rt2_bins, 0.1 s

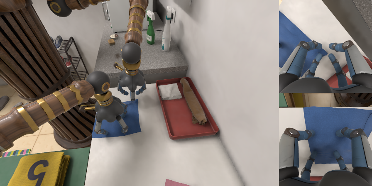R 576 -185 839, 0 0 -100, 35 94 0, 100, tips 0 -60 178, 60 0 179, 0 60 179, -60 0 179. L 599 7 877, -14 13 -98, -41 90 17, 40, tips 0 30 179, 30 0 179, 0 -30 179, -29 0 179. Base. Camera 834 -444 1419, -26 62 -74, 94 33 -5

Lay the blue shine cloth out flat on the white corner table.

0 128 128 128 128 128 128 121 128 128 128 128 128 128 128 128 128 128 128 128 129 125 125 128 128 128 202 128 128 128 128 128 128 128 128 128 128 128 128 128 128 128
